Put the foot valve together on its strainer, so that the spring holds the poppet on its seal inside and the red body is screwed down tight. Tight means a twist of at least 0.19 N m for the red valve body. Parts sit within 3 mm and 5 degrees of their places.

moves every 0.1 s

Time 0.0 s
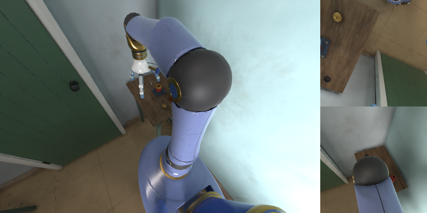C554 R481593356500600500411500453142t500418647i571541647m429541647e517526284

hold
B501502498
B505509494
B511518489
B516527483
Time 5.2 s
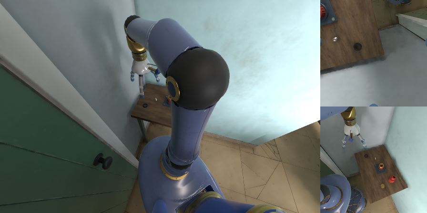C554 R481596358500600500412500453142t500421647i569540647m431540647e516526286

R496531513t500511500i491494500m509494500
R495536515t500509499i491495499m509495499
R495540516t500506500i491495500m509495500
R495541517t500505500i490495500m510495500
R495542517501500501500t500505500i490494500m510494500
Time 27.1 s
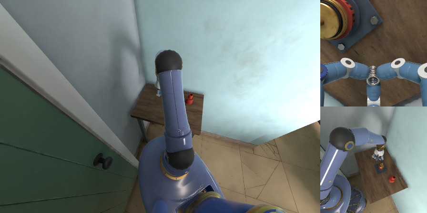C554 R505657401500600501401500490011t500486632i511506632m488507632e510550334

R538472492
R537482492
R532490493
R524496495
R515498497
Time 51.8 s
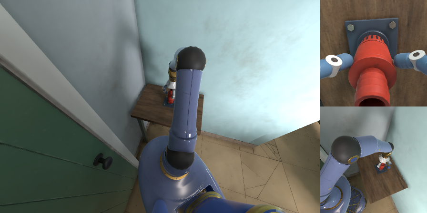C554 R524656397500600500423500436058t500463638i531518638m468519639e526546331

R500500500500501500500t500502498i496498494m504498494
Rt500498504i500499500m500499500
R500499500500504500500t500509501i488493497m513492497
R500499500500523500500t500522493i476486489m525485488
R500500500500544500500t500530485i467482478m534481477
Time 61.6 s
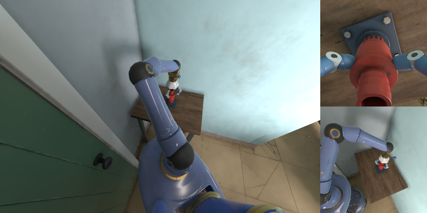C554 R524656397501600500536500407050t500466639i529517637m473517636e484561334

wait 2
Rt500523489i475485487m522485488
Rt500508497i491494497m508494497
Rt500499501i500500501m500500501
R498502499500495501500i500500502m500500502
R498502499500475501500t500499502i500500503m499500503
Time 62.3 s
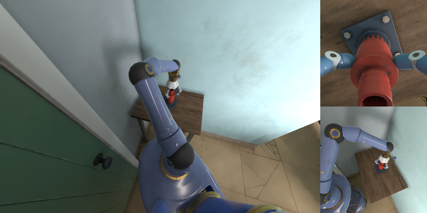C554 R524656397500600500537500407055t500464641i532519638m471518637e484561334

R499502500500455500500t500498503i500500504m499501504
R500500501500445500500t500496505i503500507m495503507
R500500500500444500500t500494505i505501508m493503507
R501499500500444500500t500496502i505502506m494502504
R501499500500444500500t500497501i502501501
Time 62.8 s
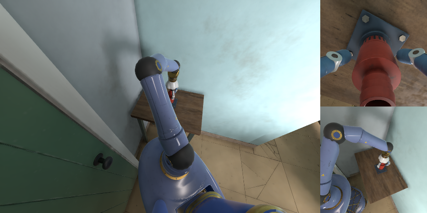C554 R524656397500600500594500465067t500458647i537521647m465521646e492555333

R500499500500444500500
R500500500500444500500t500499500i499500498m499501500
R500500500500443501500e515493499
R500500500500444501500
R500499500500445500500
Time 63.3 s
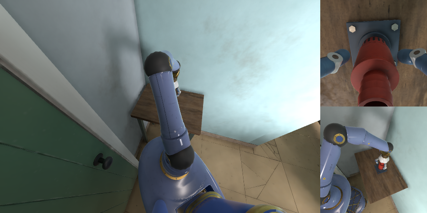C554 R524656397500600500569500572070t500457647i537522646m463522646e501551332

R501499500500445500500
R501499500500445500500
R501500500500444500500
R500500500500444500500
R500500500500444500500
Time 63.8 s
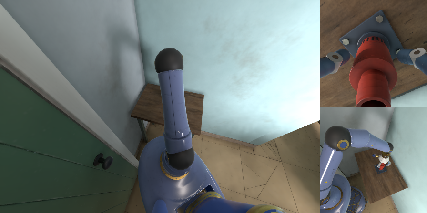C554 R524656397500600500473500596070t500457647i537522646m463522646e510548331

R500500500500445500500
R500499500500444500500
R500499500500445500500
R500500500500444500500
R500500500500444500500e512499500
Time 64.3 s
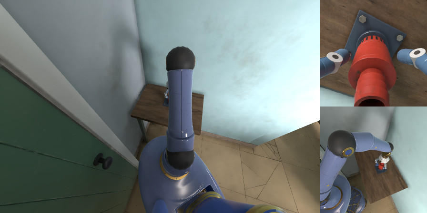C554 R524656397500600500403500525070t500457647i537522646m463522646e519547331

R500500500500444500500
R500500500500444500500
R501500500500445500500
R500499499500444500500
R500499499500449500500
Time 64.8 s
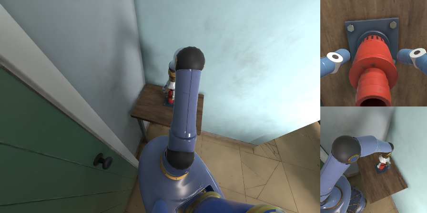C554 R524656397500600500429500429070t500457647i537522646m463522646e526547331

R500500500501467500500
R500500501501488500500
R500500500
hold
Rt500502497i498499497m502498497
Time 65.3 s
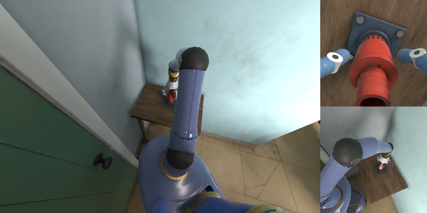C554 R524656397500600500453500412070t500457646i537522646m463522646e528547331

Rt500505494i496497494m504497494
hold
Rt500504494i496498494m503498494
R500500500500501500500t500504494i496498494m504498494
Ri496498494m504498494
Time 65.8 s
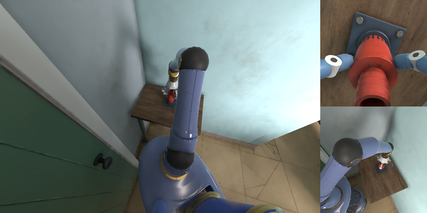C554 R524657397500600500452500412057t500463638i531518638m469518637e528547331

Rt500501501i501500500m504498495
R500499500500501500500t500504503i493496499m506496499
R500499500500505500500t500516498i480488492m518489494
R501500500500523500500t500527489i468482480m528484485
R500500500499543500500t500530485i467482477m530482480
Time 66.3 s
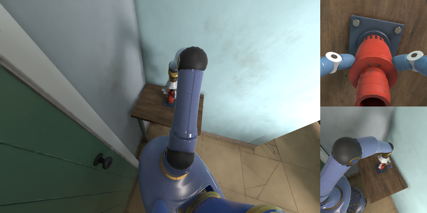C554 R524656397500600500433500426051t500465640i529516636m472517635e527547331

R500500500499553500500i468482478
R500500500500556500500
R500500499500556500500t500528485
R500501499500554501500e483501501
R499501499500555501500
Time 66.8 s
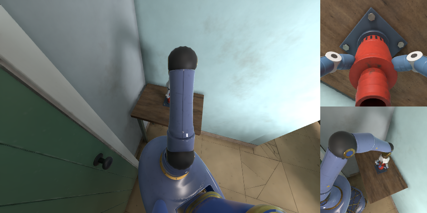C554 R524656397500600501402499519051t500466640i528517636m471517635e519547331

R499500499499555500500
R499500499499555500500
R499501499500555500500
R499501499500555500500
R499501499499555500500i470482480m531482481
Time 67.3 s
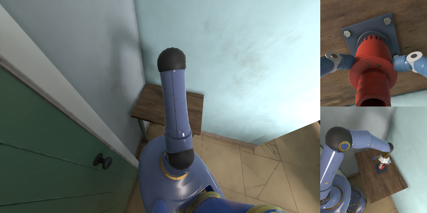C554 R524656397500600500466500594051t500466640i528517636m471517635e511548331

R499501499499554501500
R499501499500554501500
R499501499500554500500
R498501499499555500500
R498501499500556501500e481508502
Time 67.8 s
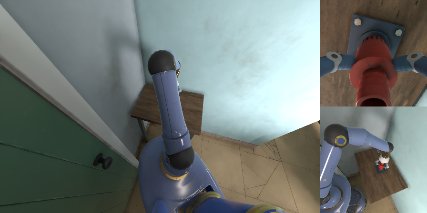C554 R524656397500600500563500578051t500466640i528517636m471517635e503550332

R498501499500555501500t500528484i470481479
R498501499500554500500
R498501499500555500500
R498501499500555501500
R498501499500555501500m529480482
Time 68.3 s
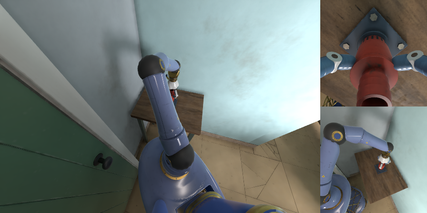C554 R524656397500600500599500487050t500466640i530516636m473518635e494554333

R498501499500554501500
R498501500500552500500t500528483i467483479
R498502500500533500500i465486479m525476483e488509502
Ri461492478m520470483
Ri460495478m519467482
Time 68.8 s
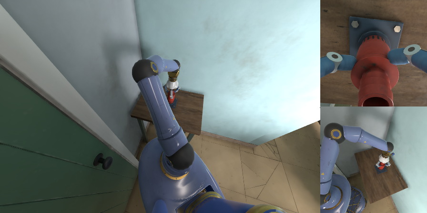C554 R524656397500600499575499434051t500468638i534508636m479526635e488559334

R499502499i460496479m519465482
Rt500522491i467495484m517472487
R499502499501502501500t500508498i489497497m507492498
R499501499t500500501i501500501m501500501
R499501499t500499501i501501502m499501502
R499499499t500499501i501501503m498500503
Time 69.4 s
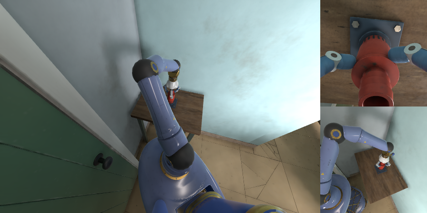C554 R524656397500600500575500433055t500466640i536508638m479528636e488558334

R500494499t500498503i500501504m498500504
R500486499t500495506i502504508m494501508
R500475499t500489506i508512507m486500508
R501465500t500485504i511516505m481501506
R504459500t500481501i512516501m479502502
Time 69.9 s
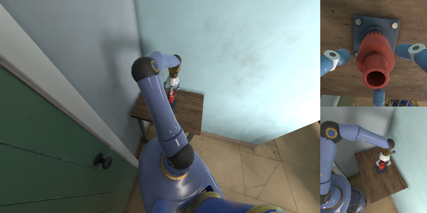C554 R524646397500600500574500433077t500454647i544519647m464528646e489554330

R509458500t500483500i511512500m482504501
R519464500i507507499m488503500
R527472501
R527481502
R523486501
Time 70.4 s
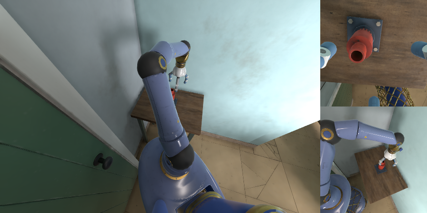C554 R534629397499600500574501433109t500438647i554531647m446532647e496549328

R516490500500500499500
R510493500
R505496500
hold
R500500500
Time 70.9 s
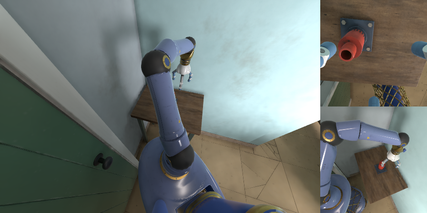C554 R539625397500600500574500433109t500438647i555531647m446532647e498548328

hold
hold
hold
hold
hold
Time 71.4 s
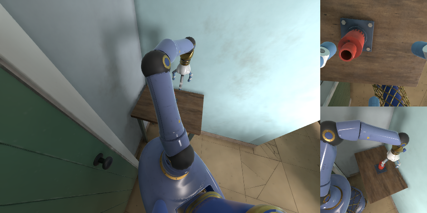C554 R539625397500600500574500433109t500438647i555531647m446532647e498548328

hold
hold
hold
hold
hold
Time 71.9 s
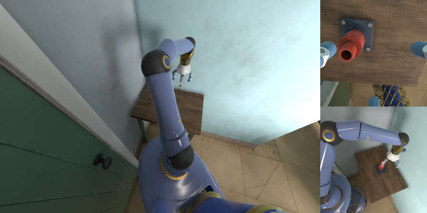C554 R539625397500600500574500433109t500438647i555531647m446532647e498548328

done
